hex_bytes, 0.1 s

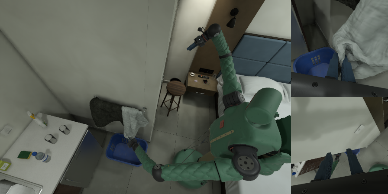R 384 662 979, -62 78 3, 64 49 60, 33. L -145 1626 562, -52 55 65, 78 0 62, 7. Camera 2362, 3 81 59, 100 -4 0

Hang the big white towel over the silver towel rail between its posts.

800800800800800800B327D089088F7F97EC807F66
